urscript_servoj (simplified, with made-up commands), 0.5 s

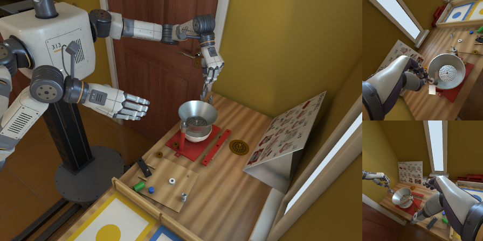R joints 59 42 -27 113 -102 73 -116, 543 -98 1228, -6 78 -62, 99 12 5, 96, tips 15 -12 123, 21 106 124, 4 106 125, -13 107 122, -28 104 102. L joints 69 50 -41 92 74 -84 2, 616 285 1126, 1 0 -100, -87 50 0, 0, tips 15 -40 123, 24 -55 125, 6 -52 125, -10 -43 56, -22 -41 51. Torso joints 728. Base. Camera 960 -500 1686, -36 63 -69, 83 55 8
right: servoj([1.0310, 0.7305, -0.4791, 1.9654, -1.7772, 1.2718, -2.0302])
right: rq_move(0)
right: set_thumb([0.015, -0.012, 0.123])
right: set_index([0.021, 0.106, 0.124])
right: set_middle([0.004, 0.106, 0.125])
right: set_ring([-0.013, 0.107, 0.122])
right: set_little([-0.028, 0.104, 0.102])
left: servoj([1.1964, 0.8800, -0.7236, 1.6067, 1.2940, -1.4663, 0.0269])
left: rq_move(255)
left: set_thumb([0.015, -0.040, 0.123])
left: set_index([0.024, -0.055, 0.125])
left: set_middle([0.006, -0.052, 0.125])
left: set_ring([-0.010, -0.043, 0.056])
left: set_little([-0.022, -0.041, 0.051])
set_torso([0.728])
set_base([0.000, 0.000, 0.0000])

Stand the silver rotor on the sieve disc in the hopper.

left: servoj([1.2064, 0.7707, -0.7270, 1.4585, 1.4532, -1.4931, -0.3744])
left: set_thumb([0.017, -0.050, 0.120])
left: set_index([0.022, -0.045, 0.122])
left: set_middle([0.006, -0.051, 0.124])
left: set_little([-0.021, -0.041, 0.052])
set_base([0.000, 0.000, 0.0001])
